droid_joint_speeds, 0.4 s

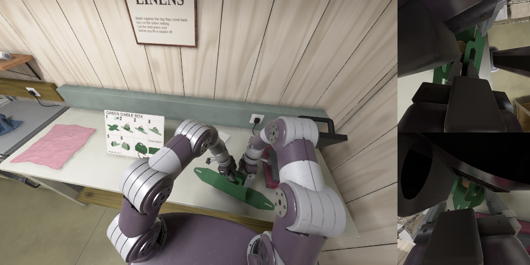R joints -2 31 32 90 5 41 -104, 397 -166 153, -25 6 -97, 95 20 -24, 94. L joints -29 32 43 75 52 36 -124, 390 -108 147, -15 -45 -88, -95 32 0, 18. Torso joints 922. Base. Camera 22 12 871, 67 11 -74, 16 -99 0

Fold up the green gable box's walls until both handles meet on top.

[0.12, -0.23, 0.20, 0.23, 0.73, -0.38, -0.03, 0.00, 0.00, 0.01, 0.00, -0.01, 0.01, 0.01, -0.01, 0.81, 0.000, 0.000, 0.000, 0.000]
